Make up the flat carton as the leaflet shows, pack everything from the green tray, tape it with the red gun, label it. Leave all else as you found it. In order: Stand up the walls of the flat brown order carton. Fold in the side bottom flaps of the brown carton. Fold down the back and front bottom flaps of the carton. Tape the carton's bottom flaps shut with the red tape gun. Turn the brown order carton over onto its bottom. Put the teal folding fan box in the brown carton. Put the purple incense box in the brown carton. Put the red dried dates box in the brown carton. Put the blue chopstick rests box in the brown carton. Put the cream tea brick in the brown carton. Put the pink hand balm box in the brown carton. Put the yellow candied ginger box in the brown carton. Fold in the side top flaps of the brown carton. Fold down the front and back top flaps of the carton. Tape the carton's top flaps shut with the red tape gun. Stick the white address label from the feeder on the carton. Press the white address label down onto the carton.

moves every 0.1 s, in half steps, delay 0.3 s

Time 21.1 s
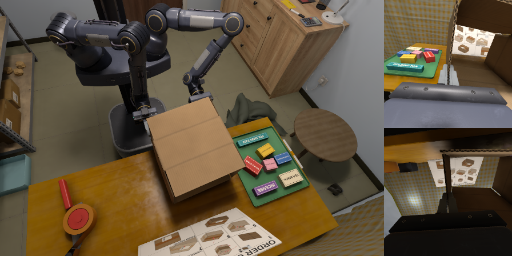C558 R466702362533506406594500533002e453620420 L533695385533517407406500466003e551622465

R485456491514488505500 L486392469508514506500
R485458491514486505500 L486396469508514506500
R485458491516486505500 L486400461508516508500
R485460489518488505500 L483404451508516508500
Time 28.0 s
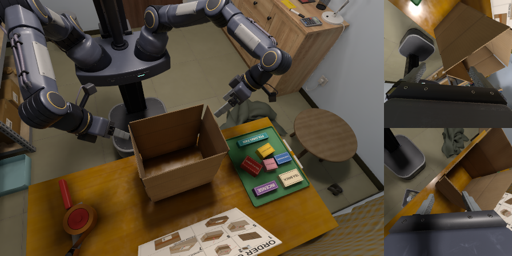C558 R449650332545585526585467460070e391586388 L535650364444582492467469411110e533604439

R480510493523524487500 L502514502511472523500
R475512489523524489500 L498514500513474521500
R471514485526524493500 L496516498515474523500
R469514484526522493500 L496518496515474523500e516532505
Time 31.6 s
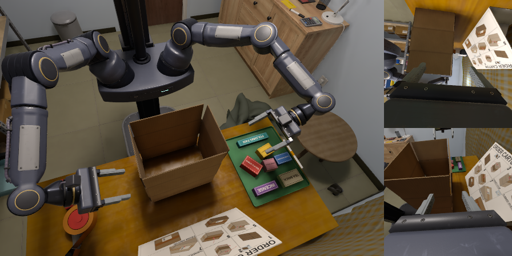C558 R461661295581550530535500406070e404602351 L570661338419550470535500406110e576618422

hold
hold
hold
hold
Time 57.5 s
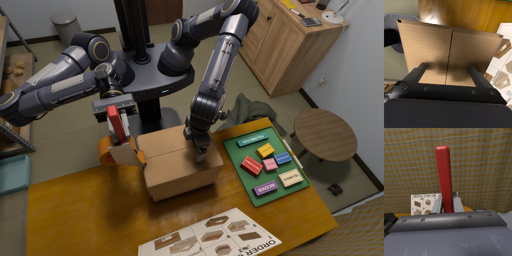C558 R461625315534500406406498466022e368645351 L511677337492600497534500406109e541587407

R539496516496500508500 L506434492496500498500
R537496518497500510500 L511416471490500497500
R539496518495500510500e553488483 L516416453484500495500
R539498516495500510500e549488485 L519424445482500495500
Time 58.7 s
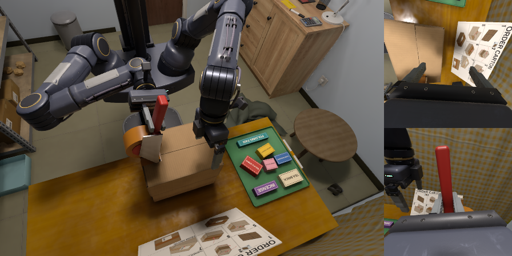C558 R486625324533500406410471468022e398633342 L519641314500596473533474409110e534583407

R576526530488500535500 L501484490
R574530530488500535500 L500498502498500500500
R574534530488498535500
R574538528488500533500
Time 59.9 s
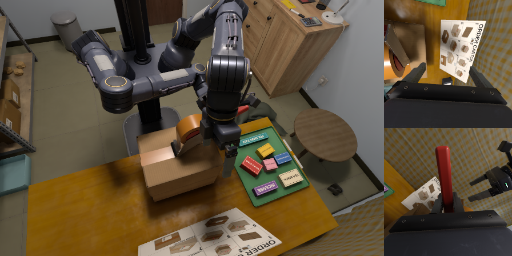C558 R537643342534500406454413484022e454626356 L520632306503594466531466411110e531584404

R553498523 L440570549518500505500
R551498523 L439572551518500505500
R551498521 L438570549518500507500e499516484
R547496520 L442570549518500507500
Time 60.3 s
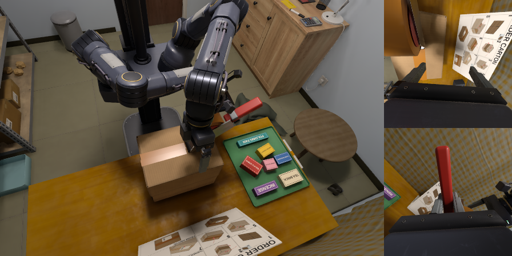C558 R549643346533500406454413484022e465627364 L507648316498598478533480408110e531584404

R543496518502500496500 L446568545516500507500
R531494514502500494500 L458560534512500505500
R525492513502498494500 L473556521508500502500
R520490509504500492500 L486550509
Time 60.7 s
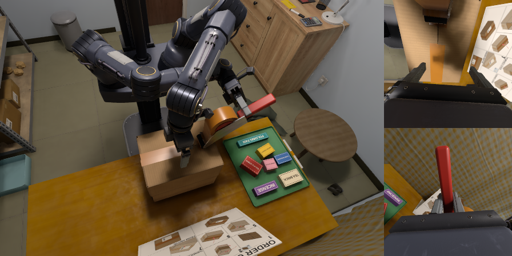C558 R560643350533500406453413484022e473629372 L495664327493599492534495406110e530587400

R518490509504500492500 L496540502
R510494507 L500524502
hold
hold
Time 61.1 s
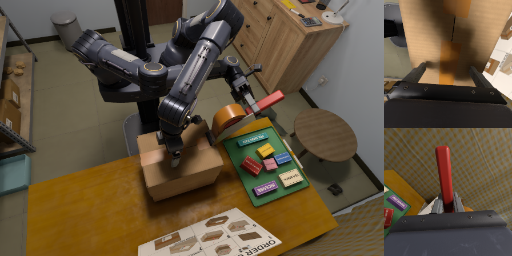C558 R566642352533500406451415482022e476629376 L489675331492600497534500406110e528589398

hold
hold
R506496504500500496500
R514494507502500494500
R516494509
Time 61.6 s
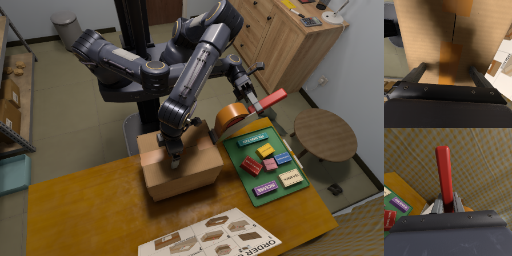C558 R568641353534500406450416482022e477630377 L490677331492600497534500406110e528590397

R512494507
R506498506498500500500
R498502500
R494508498500500500500
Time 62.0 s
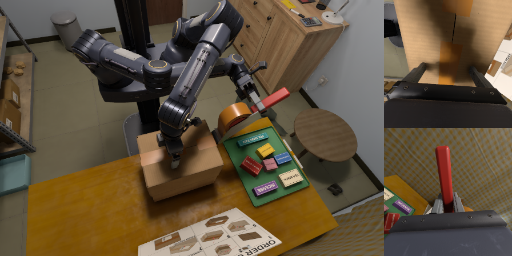C558 R570641354534500406447418481022e479630380 L490677331492600497534500406110e528590397

R488512499500500498500
R484510497500500498500
R482508495
R486514497500500500500
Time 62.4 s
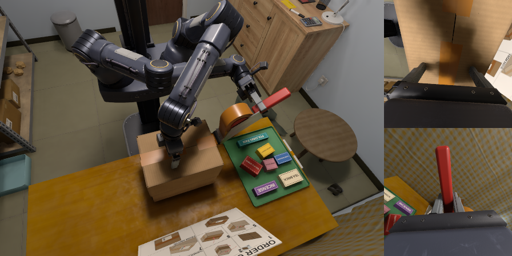C558 R571643354534500406446419480022e479632380 L490677331492600497534500406110e528590397

R490524497
R492528496498500502500
R492528498498500502500e498522494
R492526498498502502500
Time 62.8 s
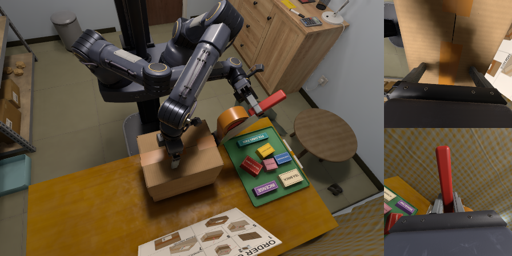C558 R569647354534500406443421479022e478634378 L490677331492600497534500406110e528590397

R492524498498502502500
R492514498
hold
hold
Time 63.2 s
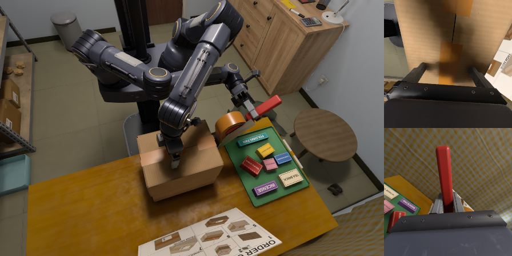C558 R568652353534500406441422479022e478637377 L490677331492600497534500406110e528590397

R496498500
R498496500 L498508502500500500460
R514492505 L498508502500500500460
R531482512498500506500 L500502500500500500460
R537456518498500508500 L502468496498500500460
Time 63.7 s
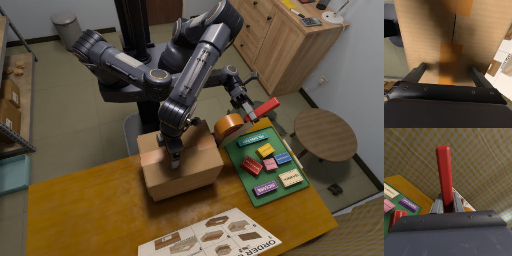C558 R568655353534500406441422479022e478639377 L490677331492600497534500406110e528590397

R529432515497500512500 L505430490496500498460e505482516
R515426511493498518500 L515414473490500497460e503482514
R496436502491498522500 L528420453484500495460e497488510
R459466486493500516500 L529426444482500493460e492494504
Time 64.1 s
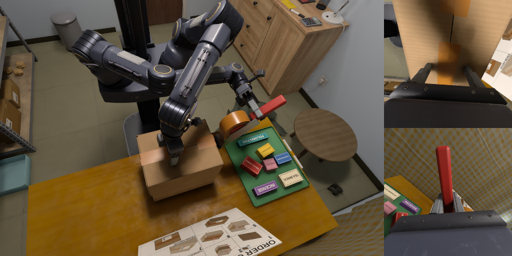C558 R574650355533500406443420480022e482637384 L490675330492600497534500406077e528589398

R422488472494500508500 L531424442482500493460
R402500465 L531424442482500493461
R398500465498500504500 L531424444482500493500
R398498467e426490426 L531424446482500493500
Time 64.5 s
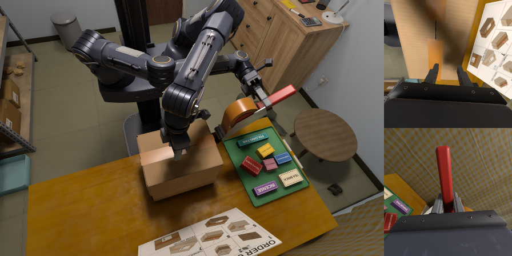C558 R570638354534500406455412484022e477628378 L496655320496599485533487407031e527586400

R396498465 L533424446482500493500
R396500463 L533426444482500493500
R400498465 L529432450482500493500
R400498467 L517458471
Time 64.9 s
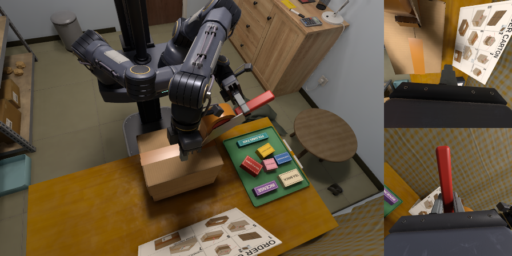C558 R552638348534500406456412484022e465625365 L503641308500596473533475409000e525586400

R398498467 L504486492496500498500
R396498465
R400498465e402494469
R400498465
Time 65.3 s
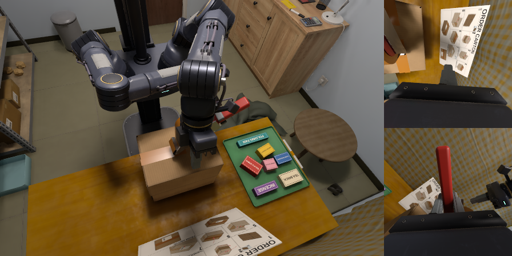C558 R527638339534500406456412484022e441621350 L510627298504593462531463413000e521588396

R398498465
R398498467
R408498471
R441498481 L500498504
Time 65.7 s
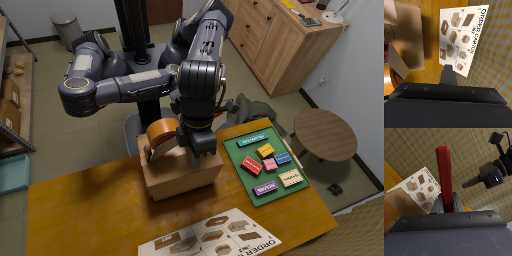C558 R505638331534500406456412484022e418619345 L509627298504592462531463413000e521588396

hold
hold
hold
R493476474489494511500 L516514509504516500500
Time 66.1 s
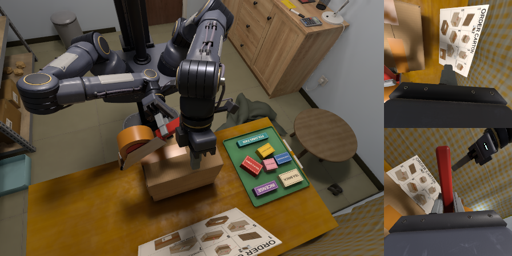C558 R489639325534500406456412484022e404616345 L509627298504592462531462413000e521588396

R485456445477486519500 L533530516510530497500
R481454439473484523500 L541536518512534497500
R477460445473486525500 L541538520512538499500
R480470455475488527500 L539536520510536499500
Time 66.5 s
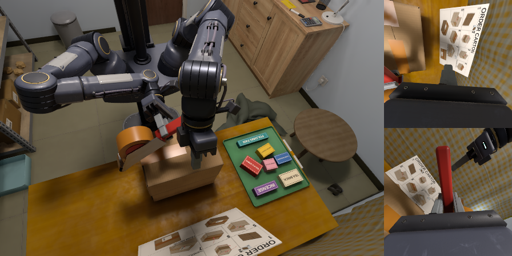C558 R489636321537496407460409488022e396612348 L512629299501593464524464410000e524589397

R478476459478488531500 L543536522510536499500
R476482465480488531500 L539534522508538502500
R476490469482490531500 L535532524506536504500
R476498469482490533500 L535534526506538504500e540528500
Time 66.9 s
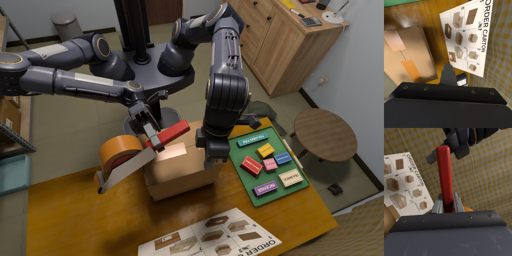C558 R485629309549488414478402501022e383603355 L521638303494596472497472404000e532593396

R477504475484490533500 L533532526504538506500
R475510475486490535500 L535532526504536506500
R475516477488490535500 L533532526502536506500
R471520477488492535500 L532532528500538508500
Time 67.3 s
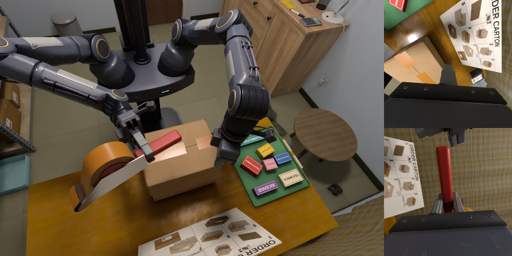C558 R480628302559490420501401513022e375597362 L529645307484597480470477407000e541598397

R471526479490492537500 L530530531499538510500
R469530480492490536500 L530530529497536510500
R467534482494490536500 L526530529497536512500
R463540482496492534500 L524530529497536512500
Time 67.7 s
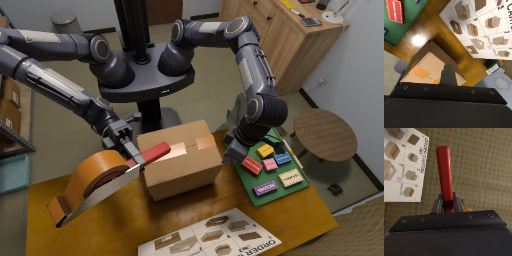C558 R475631297566498425522405521022e372595366 L535652312476596487450476417000e546601398

R463542482496492534500 L524528529495536512500
R459546484498490536500 L522528529491534513500
R457550486500490536500 L518528529489532513500
R453552486500490534500 L516526529489532515500
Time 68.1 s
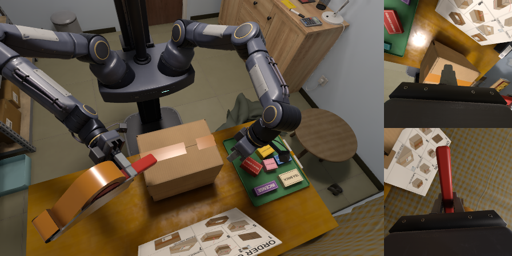C558 R468640292570514430544415527022e368593370 L541659317465593492431469434000e553607400

R453554488502490534500 L513524527487532515500
R449556491504490534500 L513526527485532515500
R447558491506490534500 L511526527485532515500
R444560493506492534500 L509526528483530515500e527538513
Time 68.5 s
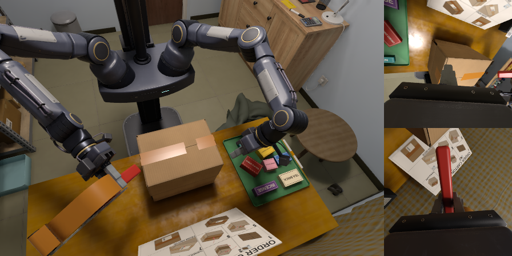C558 R457653288569536437565432532022e363597371 L546666324452588496421455459000e562613405

R442562495506490534500 L509526526481528515500
R440562499510490532500 L507524526479526517500
R436562499512490531500 L503522524479526517500
R432562504512490531500 L503524526477526515500
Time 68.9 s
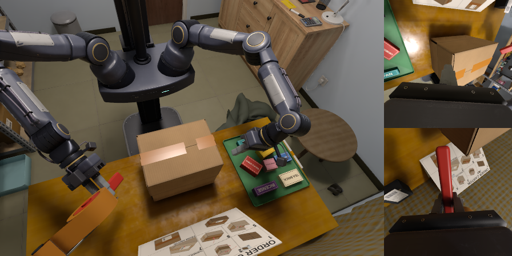C558 R445667286561556444579449535022e359602370 L548672329442581498420442485000e568620408

R434560505512490531500 L503524524477524515500
R432562508514490531500 L503524524475524515500
R434558509514490529500 L501522522473522515500
R431556514516490529500 L499522520471520516500
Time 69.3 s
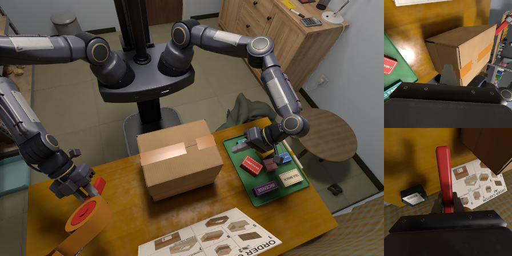C558 R431682285549575456586466538022e358606368 L549677334432573497427433511000e573627413

R433552516515490527500 L497522520471518514500
R431550518517490527500 L497522520471516514500
R429546520517492527500e503524484 L497520518469516514500
R431542524519492527500e505524484 L497520518469516514500
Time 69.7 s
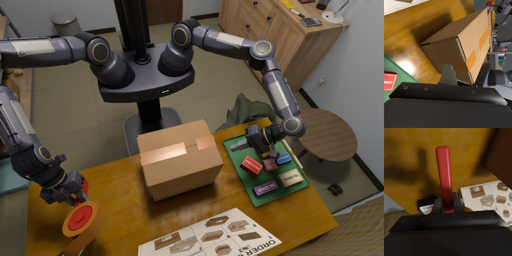C558 R418695287534589469589480541022e359609366 L549682338424565495438430534000e576633417

R429542526519492525500e509520484 L497520518467514512500
R433544526519492525500e511524481 L497518516467512512500
R437552525519492523500e513532477 L495516516467510512500
R463574516511494513500e511546475 L495518514464510510500
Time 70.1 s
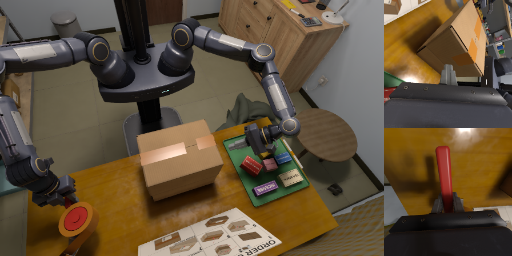C558 R400707292513598488589494546022e361614361 L549688342416554490452436560000e581643424

R484588507502498504500e505558478 L495518514464510510500
R496572502e503548484 L495518514464508510500
R500542500e503530490 L495516514466506508500e501546524
R502514502e502514496 L499508510478502503500e499532518
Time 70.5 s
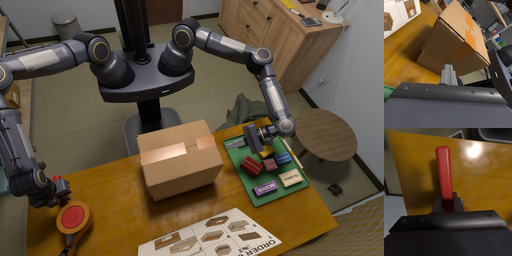C558 R390720296499600500587500550022e363620358 L548692345412544485461449577000e582650429

Re498504500 L500502506
L500498502500500500500
hold
R500496500500500498500
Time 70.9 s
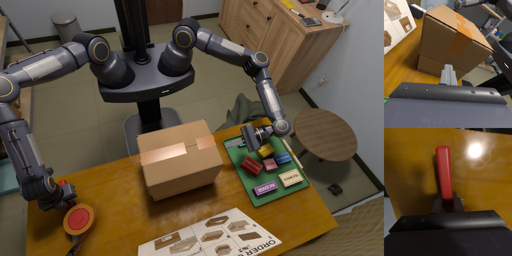C558 R389731296499600500587501550022e364627355 L547695347409536479467467588000e583658434

hold
hold
R500498502500500498540 L498506508484502503500
R500498502500500498540 L497512512468502506500
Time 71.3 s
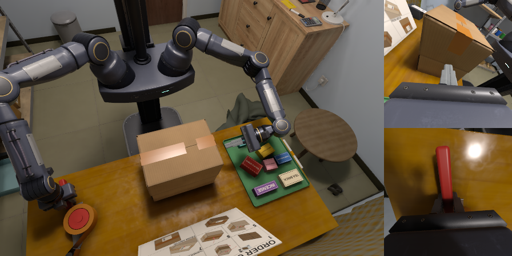C558 R389731296500600500587500550022e364627355 L547695347409536480467466588000e583658434

R500498502500500500540 L495514512462502506500
R500498502500500500540 L491514511462502506500
R500498502500500500540 L468520504466502504500
R500500502500500500540 L450520495474500503500
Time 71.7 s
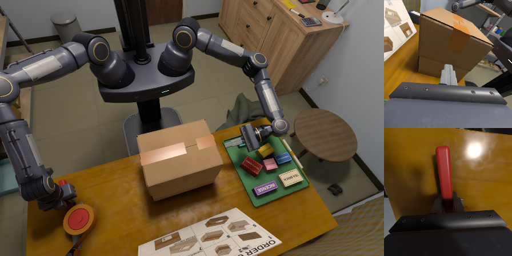C558 R389731296500600500587500550022e364628356 L547697348408531477469476592000e583662437

R498500502500500500540 L464512496486500503500
R498490502500500500540
R500452502500500500540
R502416504500498498536 L500498502
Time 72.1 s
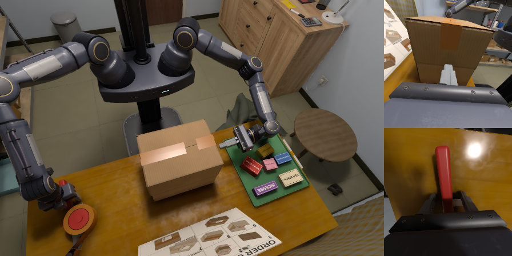C558 R389731296500600500587500550062e364628355 L539701348407521471470500595000e580673441

R515406509502492494500
R529426517505486488500
R541452520509480482500
R547472524509476478500
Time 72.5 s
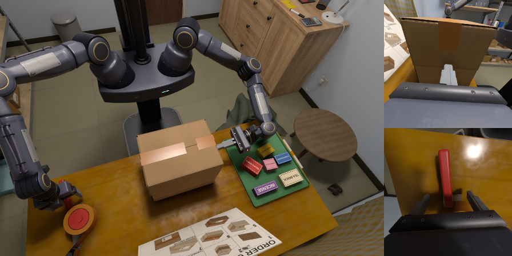C558 R390719296501600500586499551107e363618359 L539701348407520471470500595000e581672441

R549482525509474476500e484522503
R549484525507474476500
R549484525505474474500
R549482525505474474500
